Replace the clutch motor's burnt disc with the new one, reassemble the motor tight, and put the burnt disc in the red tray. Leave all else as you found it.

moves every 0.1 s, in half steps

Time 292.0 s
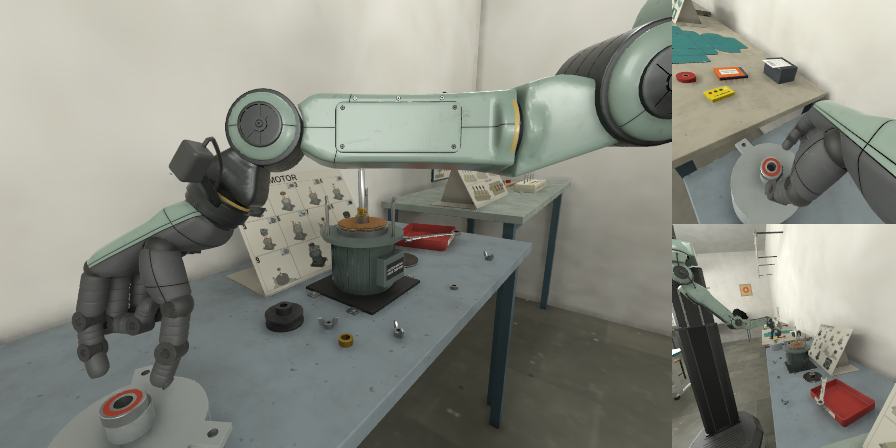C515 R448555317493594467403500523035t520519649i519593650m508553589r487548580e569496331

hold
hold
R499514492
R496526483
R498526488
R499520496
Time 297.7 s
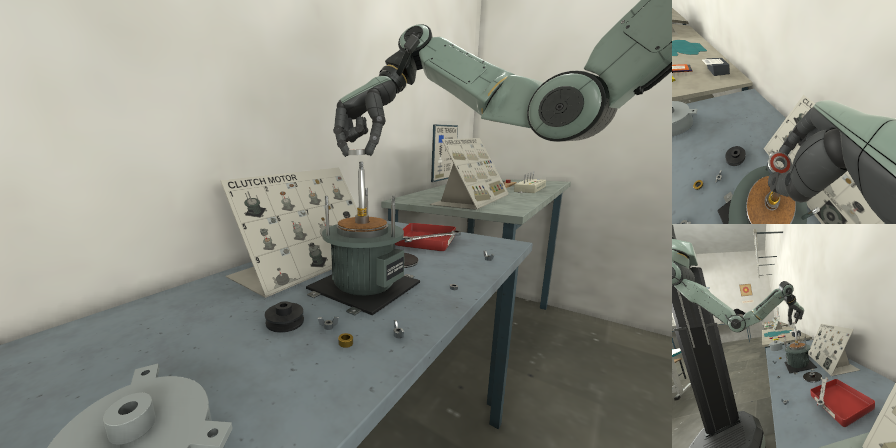C515 R512507427492594466403500523018t519530648i521579650m508554576r487551567e594494384

R513508522t502508499i501491498
R508514513t502505499i501494498
Rm500500501r500500501
Rt501506499i501494499m500500502r500500502
R500500500
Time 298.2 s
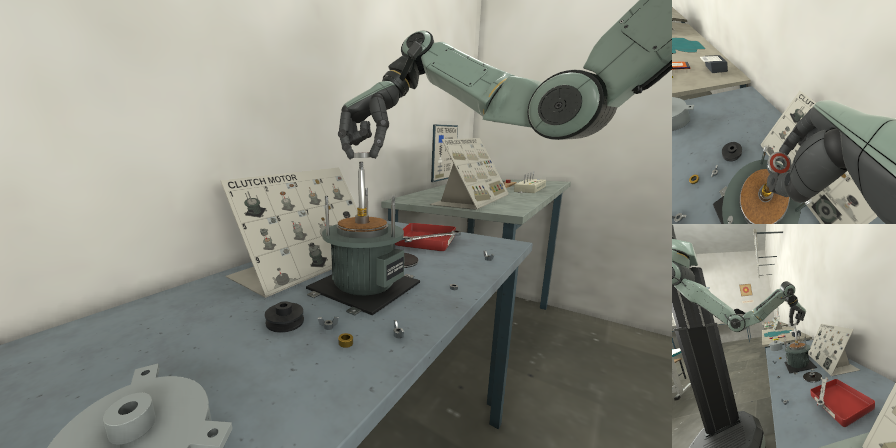C515 R514509430492594467403500523019t520529649i521579650m508554577r487551568e596494385

hold
hold
R498502500
R498506502
R498510500
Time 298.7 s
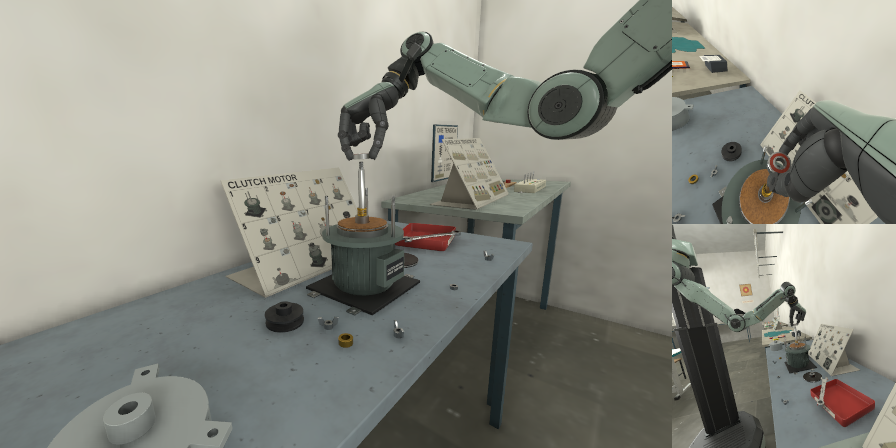C515 R514510431492594467403500523019t520529649i521579650m508554578r487551569e595494385

R500514500
R500518500
R502520500
R500516500
R500512500
